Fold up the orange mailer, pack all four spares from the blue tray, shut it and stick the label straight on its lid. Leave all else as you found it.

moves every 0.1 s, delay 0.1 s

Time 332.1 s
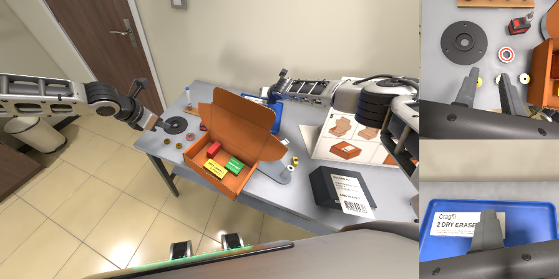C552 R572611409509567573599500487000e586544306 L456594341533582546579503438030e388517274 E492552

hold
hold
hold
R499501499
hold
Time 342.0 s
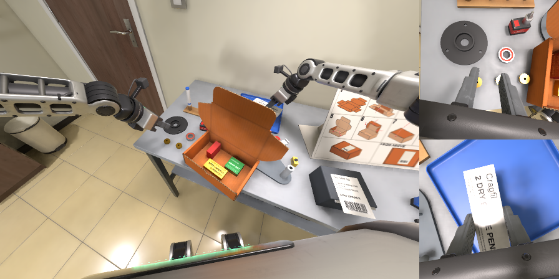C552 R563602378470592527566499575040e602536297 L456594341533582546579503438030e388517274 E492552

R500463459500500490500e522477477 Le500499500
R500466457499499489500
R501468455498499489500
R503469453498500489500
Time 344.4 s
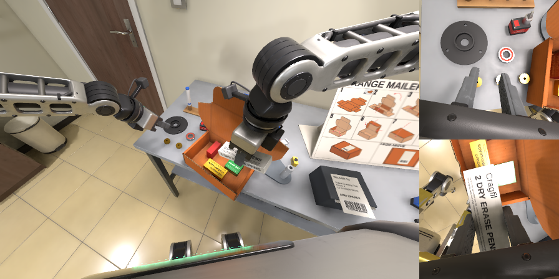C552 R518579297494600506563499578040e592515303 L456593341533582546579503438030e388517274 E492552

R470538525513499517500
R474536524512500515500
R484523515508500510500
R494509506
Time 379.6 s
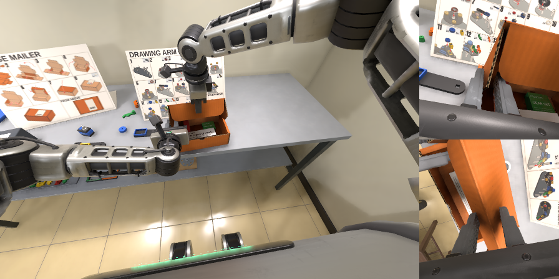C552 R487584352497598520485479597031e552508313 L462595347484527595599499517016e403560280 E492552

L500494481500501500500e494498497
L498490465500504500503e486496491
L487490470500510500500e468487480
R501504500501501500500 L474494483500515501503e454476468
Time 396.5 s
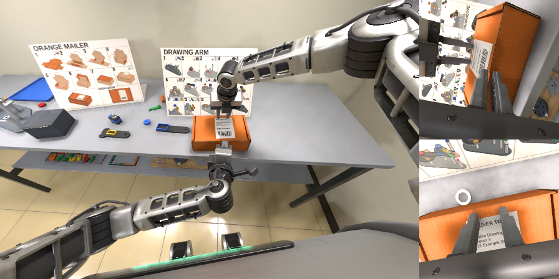C552 R512605364499597524600500503030e566520314 L513605326515535592501593464007e434595259 E492552

L504521507489500500500
L502515510495500500500
L500509507498500500500
L500503503
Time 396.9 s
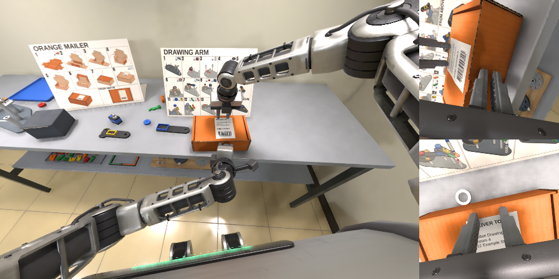C552 R512605364499597524600500503030e566520314 L514613329515547587501588452007e438595260 E492552

hold
hold
R500506499 L500501501
R500506492498500500500
R501506484496500500500
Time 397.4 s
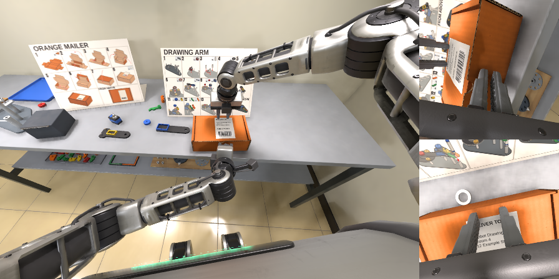C552 R512605364499597524600500503030e566520314 L514613329515548587501588452007e438595260 E492552

R501506478494500500500
R501505476493500500500
R501505476493500500500
R501504477494500500500
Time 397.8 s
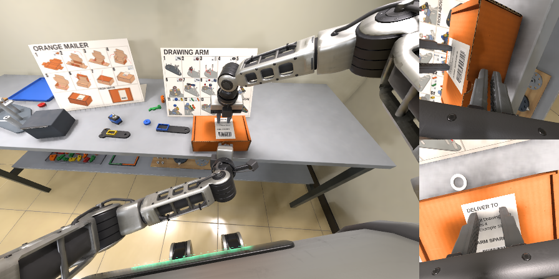C552 R512606356499598518600500503030e568519314 L514614329515548587501587452006e438595260 E492552

R501504477494500500500
R501503478494501500500
R501503478494501500500
R501503479494500500500
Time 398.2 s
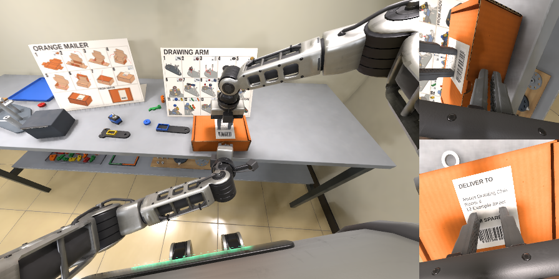C552 R513606347500599512600500502030e571519313 L514614329515548586501587451006e438595260 E492552

R501502479494500500500
R501502481494500500500
R500501488
hold
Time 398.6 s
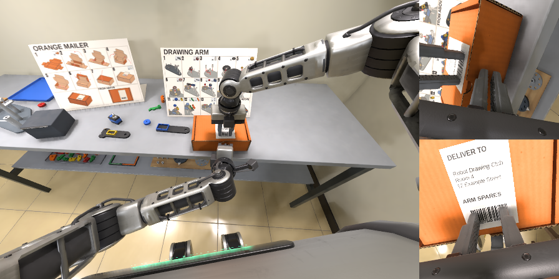C552 R513607339500600504600500503030e573519313 L514614329515548587501587452006e438595260 E492552

hold
hold
R502481500 L486495490502507497503
R507463500501500500508 L471489480503513493515
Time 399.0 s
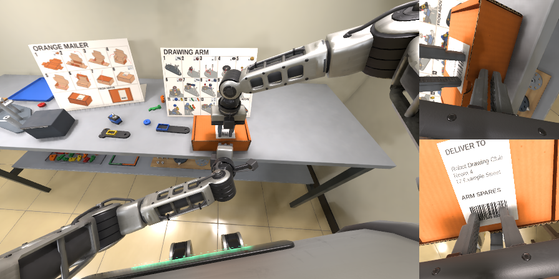C552 R513606338500600503600500503030e573519312 L514613329516547587501588452006e438595260 E492552

R521463499504500500500e526477486 L460484483503513493500
R537476497506500500507e538482480 L458479494502511494513
R547484497507500500500e543489476 L456477502502510495500
R547485497507500500507e544492472 L455477504502509496513
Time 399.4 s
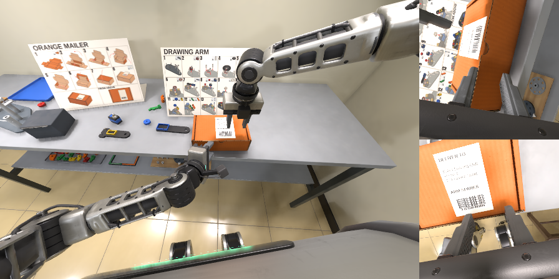C552 R524592338500600510600500503046e583511307 L497605323536542584501589455034e413590255 E492552

R546484496507500500500e543498469 L454478503502509496500
R546484496507500500508e545508465 L455477503502509495513
R547485496507500500500e543514462 L455477503502509495500
R543486497507500500500 L458479503502509496500
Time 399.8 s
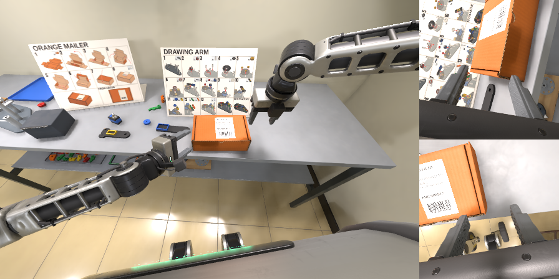C552 R544586336499598521600501503061e603511293 L478596325549536579501591458060e389574249 E492552

R527491498 L474486502
R510497499 L491495501501502499500
R501500501500500499500
R499500501
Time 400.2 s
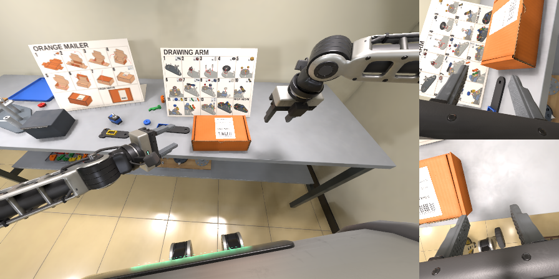C552 R554583335499597525600501503061e614515282 L468591325556533576501591459060e379562243 E492552

hold
hold
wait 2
R500500501 L500501501
hold
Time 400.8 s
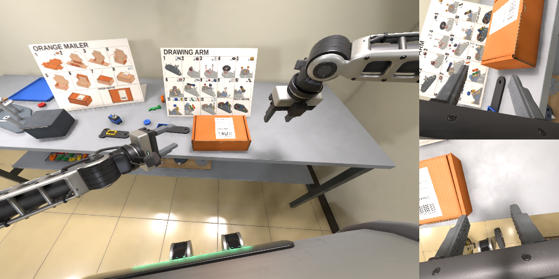C552 R554583336499597526600500503061e613515283 L468591325555533576501591459060e379562243 E492552

hold
hold
hold
hold
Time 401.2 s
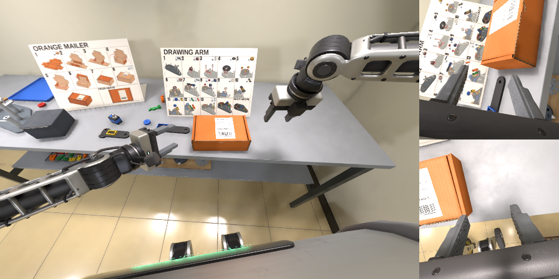C552 R554583336499597526600500503061e613515283 L468591325555533576501591459060e379563243 E492552

hold
hold
hold
hold
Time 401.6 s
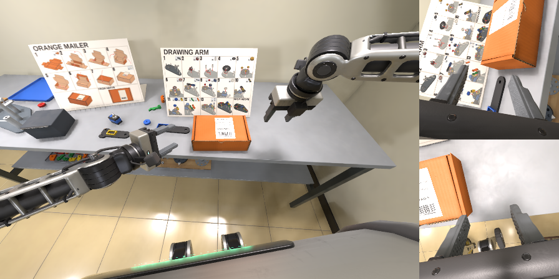C552 R554583336499597526600500503061e613515283 L468591325555533576501591459060e379563243 E492552

done
